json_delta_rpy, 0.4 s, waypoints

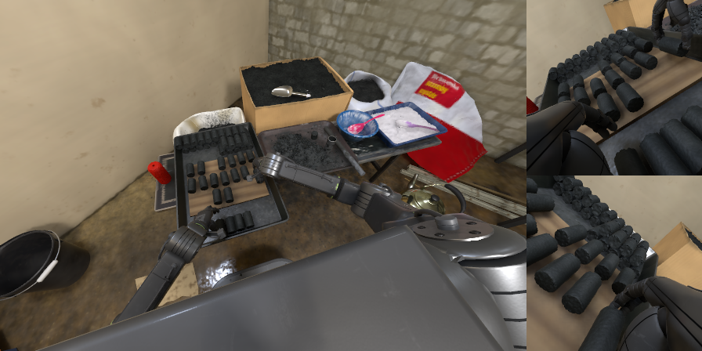R 519 -122 64, 1 5 -100, 100 3 1, 58, tips 13 4 105, 20 75 105, 5 75 105, -8 33 51, -17 33 46. L 363 77 62, 0 -26 -97, -100 0 0, 75, tips 12 5 105, 20 -83 106, 5 -83 105, -8 -34 53, -18 -33 48. Base. Camera 119 -20 682, 53 -16 -84, -29 -96 0

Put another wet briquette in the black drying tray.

{"right": {"position": {"x": -111.9, "y": 18.9, "z": 4.7}, "rotation": {"roll": 6.8, "pitch": 0.4, "yaw": -0.8}, "grip": 0.53, "thumb": {"thumb_x": 0.7, "thumb_y": 9.4, "thumb_z": -0.2}, "index": {"index_x": -0.7, "index_y": -4.8, "index_z": 0.1}, "middle": {"middle_x": 0.0, "middle_y": -4.1, "middle_z": -0.6}, "ring": {"ring_x": 0.0, "ring_y": 1.0, "ring_z": -2.3}, "little": {"little_x": -0.1, "little_y": 0.0, "little_z": -2.3}}, "left": {"position": {"x": 64.0, "y": -3.8, "z": 10.2}, "rotation": {"roll": 0.0, "pitch": 0.1, "yaw": -1.1}, "grip": 0.92, "thumb": {"thumb_x": 0.0, "thumb_y": -1.1, "thumb_z": 0.0}, "index": {"index_x": -0.1, "index_y": 0.6, "index_z": 0.0}, "middle": {"middle_x": 0.0, "middle_y": -0.2, "middle_z": 0.0}, "ring": {"ring_x": 0.0, "ring_y": 0.0, "ring_z": 2.2}, "little": {"little_x": 0.1, "little_y": 0.6, "little_z": 1.9}}, "base": {"forward": 0.1, "left": -0.2, "turn_left": 0.0}}
